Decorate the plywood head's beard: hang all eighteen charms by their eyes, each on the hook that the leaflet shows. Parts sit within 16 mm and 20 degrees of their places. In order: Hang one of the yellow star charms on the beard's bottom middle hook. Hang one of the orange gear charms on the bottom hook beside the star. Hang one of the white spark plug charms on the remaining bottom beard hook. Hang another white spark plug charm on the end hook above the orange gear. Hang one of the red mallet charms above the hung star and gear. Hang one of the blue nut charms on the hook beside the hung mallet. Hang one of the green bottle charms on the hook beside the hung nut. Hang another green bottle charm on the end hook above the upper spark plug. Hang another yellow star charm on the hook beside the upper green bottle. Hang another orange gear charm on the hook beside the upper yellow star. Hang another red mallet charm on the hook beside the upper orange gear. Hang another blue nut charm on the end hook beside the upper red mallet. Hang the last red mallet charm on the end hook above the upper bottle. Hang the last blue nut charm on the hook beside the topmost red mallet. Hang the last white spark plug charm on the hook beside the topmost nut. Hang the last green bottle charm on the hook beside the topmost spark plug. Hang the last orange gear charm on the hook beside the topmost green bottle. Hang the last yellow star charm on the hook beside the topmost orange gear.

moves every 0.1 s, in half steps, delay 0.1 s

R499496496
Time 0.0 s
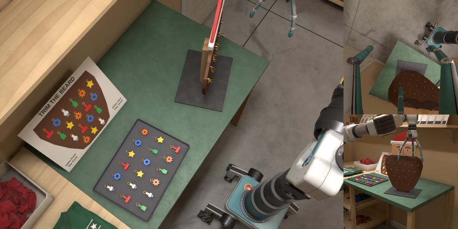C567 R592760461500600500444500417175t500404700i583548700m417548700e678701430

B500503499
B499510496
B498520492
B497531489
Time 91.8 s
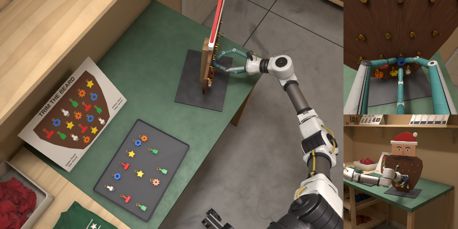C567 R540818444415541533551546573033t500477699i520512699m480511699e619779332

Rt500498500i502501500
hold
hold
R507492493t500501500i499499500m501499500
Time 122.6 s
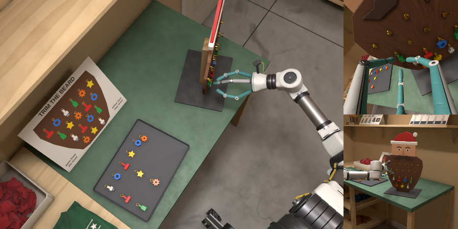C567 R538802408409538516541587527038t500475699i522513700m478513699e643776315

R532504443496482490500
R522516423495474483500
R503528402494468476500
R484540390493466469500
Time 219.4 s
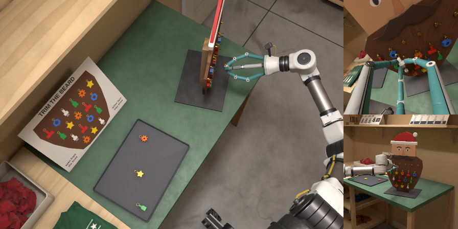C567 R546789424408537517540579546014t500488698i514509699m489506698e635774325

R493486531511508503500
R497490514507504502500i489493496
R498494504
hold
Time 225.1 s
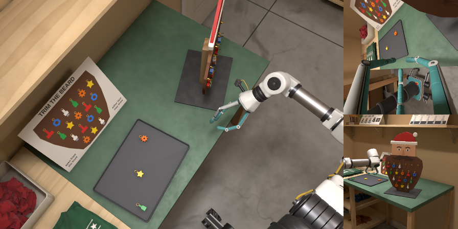C567 R528809361433568471572570499033t500477699i520511699m481511699e646760325

R417534391475502482500
R413534395477502481500
R408534399478500479500
R403532402484498477500
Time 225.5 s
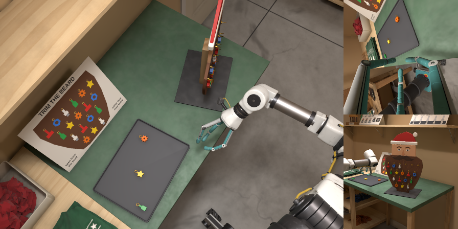C567 R516814344440571463578561490033t500477699i520511699m481511699e636768329

R400532405487496474500
R395532409492494470500
R391532410497494467500
R390530411503492465500e343546527
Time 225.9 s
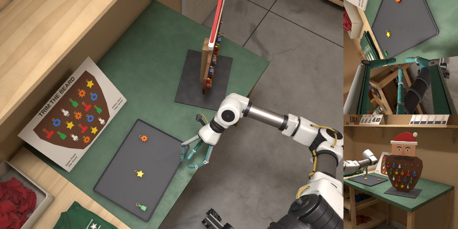C567 R499821328453576456587547488033t500477699i520511699m481511699e615778335

R388530410510494461500e329538520
R390530408517496460500
R390530406525498459500
R393532403532500460500
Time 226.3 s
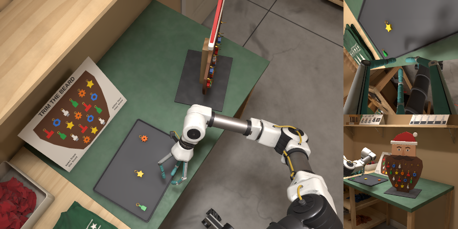C567 R482828313473587459596526493033t500477699i520511699m481511699e583783338

R396534400539502462500
R403536402544504468500
R414534408547506474500e337490446
R433530423540506482500e369486449
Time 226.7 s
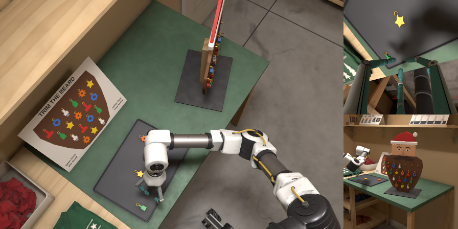C567 R464836296495599484600504495033t500477699i520511699m481511699e551782332

R453522440532504490500e404478466
R471516462522502494500e438476486
R485508478511502498500e465482494
R493504490
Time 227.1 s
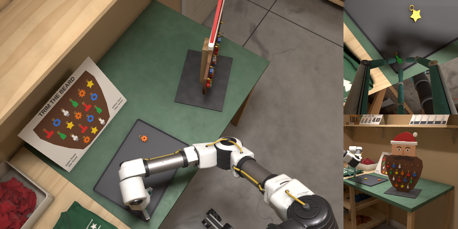C567 R458839289500600499600500493033t500477699i520511699m481511699e537778327

R496500493503500500500
hold
hold
hold
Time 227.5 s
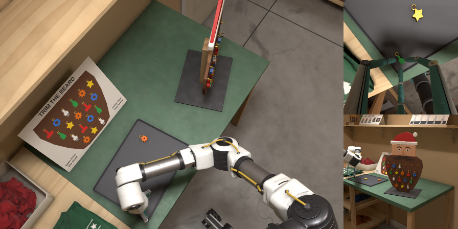C567 R457840288500600500600500493033t500477699i520511699m481511699e536778327

hold
hold
hold
R501500499
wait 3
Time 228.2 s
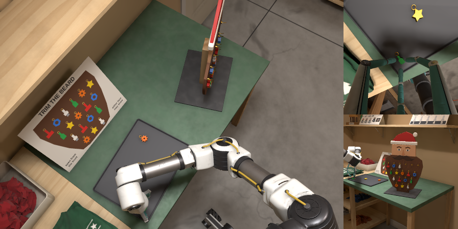C567 R457840289500600500600500493033t500477699i520511699m481511699e537778327

R499504499
R499510499499498501500
R500520497
R501526499
R500528497500498500500
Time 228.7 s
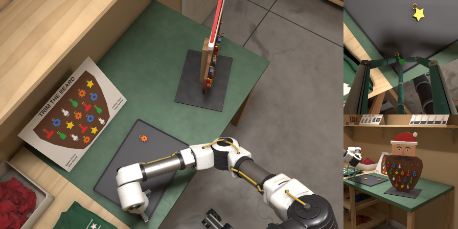C567 R457842289500600500600500494033t500477699i520511699m481511699e538779327

R500526497t500502500i498499500m501499500
R499520496t500504500i496498500m503498500
R500512497t500504500i496498500
R500506497t500504500i496498500m503499500
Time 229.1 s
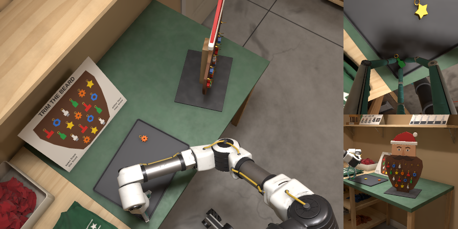C567 R457847289500600499600500495026t500481699i517510699m483509699e538780326

Rt500504500i496498500m503499500
Rt500504500i496498500m503498500
Rt500504500i500500501m503498500
Rt500504500m499501500
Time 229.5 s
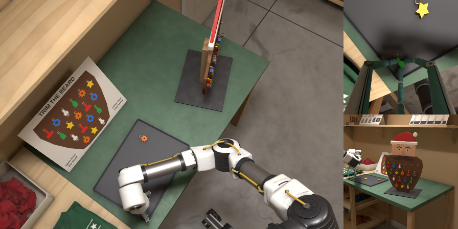C567 R457847289500600500600500495020t500485699i515509700m485508699e538780326

Rt500501500
Rt500503499i493496498m506497499
Rt500506497i488493495m511494496
Rt500508497i486492495m513493496
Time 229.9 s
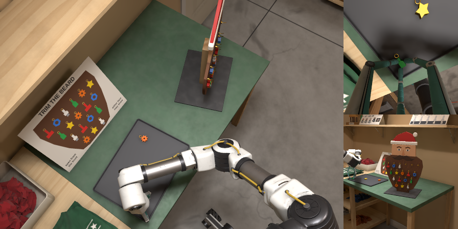C567 R457847289500600500600500495018t500487699i515509700m486507699e538780326

Ri486492495m509497497
Ri488492496m507501499
Rt500506498i488491495m507503499
R500496497
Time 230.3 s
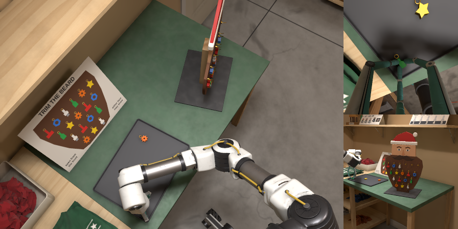C567 R457847289500600500600500495013t500489698i514509699m489503698e538780326

R500490497
R499482499
R499472499i488489495m508503498
R503466503499500501500
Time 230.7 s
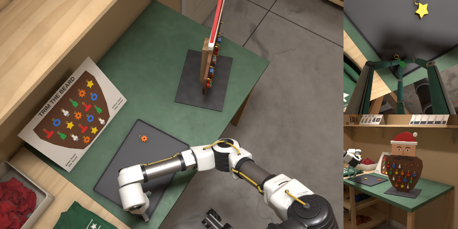C567 R457846289500600500600500495013t500489698i515509699m489505698e538779326

R508462509494502500500
R520462522487504501500
R532462536479506503500
R549462550469506507500i485491494m505502499
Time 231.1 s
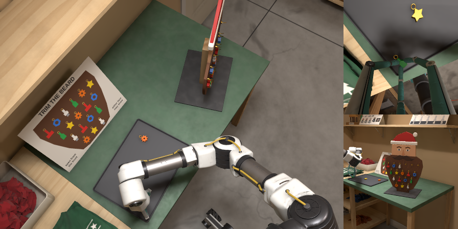C567 R460839292499600493600500493013t500489698i516507700m491506697e542778330

R561462561463508512500e615514544
R570462568460508518500e638516539
R579466572461508522500e653516531
R586466573462510527500t501504499m505503499
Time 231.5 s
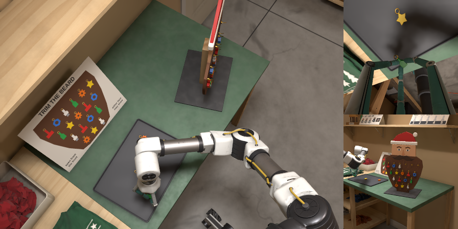C567 R469833300491596473599506488013t500490698i516508700m490506698e565781338

R593466575466510531500
R598464578471512534500
R604464581476514536500
R605464583481514536500
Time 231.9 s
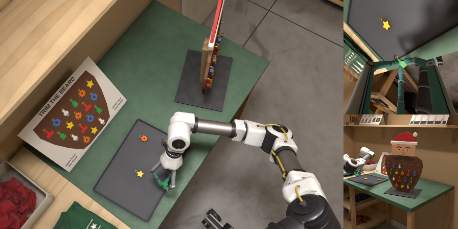C567 R484827313472585456596521480014t500490698i516508700m490506698e595780339

R605464586487516533500
R602464588493516531500e653456469
R598464590499516528500
R596466591503514527500
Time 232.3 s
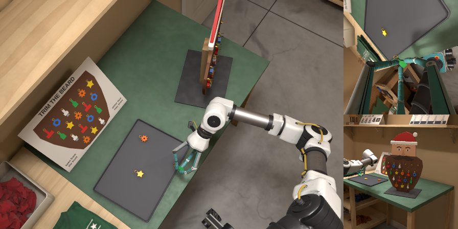C567 R500820328452574454587537469014t500490698i516508700m490506698e623773335

R592466595507512523500
R589468598513510520500
R585468599516508518500
R583468600519504515500e561450477
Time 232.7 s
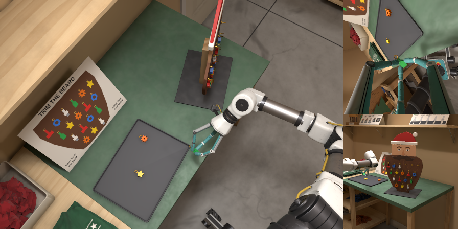C567 R517814348437568462578552465014t500490698i516508700m490506698e640762330

R582468602522502512500
R580470603525500513500
R579470604525500513500
R576468604526500514500
